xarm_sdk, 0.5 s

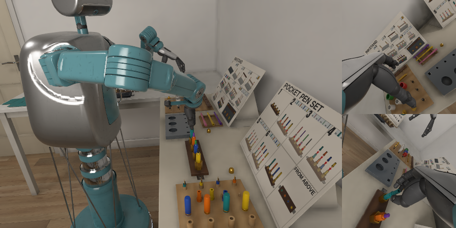R 469 -115 94, 5 5 -100, 12 99 6, 20, tips 15 30 124, 24 64 125, 6 64 125. L 409 238 225, 0 0 -100, -100 0 0, 96, tips 15 12 123, 21 -106 124, 4 -106 125. Base. Camera 388 -909 492, 0 92 -40, 100 -3 -7
right.set_servo_cartesian([469.2, -115.4, 94.4, 176.8, 2.5, 172.8])
right.set_gripper_position(173)
right.move_thumb(14.9, 29.7, 124.0)
right.move_index(23.9, 64.4, 125.4)
right.move_middle(5.9, 64.1, 125.0)
left.set_servo_cartesian([408.8, 237.7, 225.0, -180.0, 0.1, -90.0])
left.set_gripper_position(850)
left.move_thumb(15.2, 12.0, 123.1)
left.move_index(21.2, -105.7, 124.2)
left.move_middle(4.1, -106.2, 125.3)
base.move(0.0, 0.0, 0.0)

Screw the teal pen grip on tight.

right.set_servo_cartesian([471.0, -115.1, 94.5, 176.2, 1.9, 227.8])
right.move_thumb(15.1, 29.4, 124.0)
right.move_index(23.9, 64.7, 125.4)
left.set_servo_cartesian([408.7, 238.1, 225.0, -180.0, 0.1, -90.0])
base.move(-0.1, -0.1, 0.0)
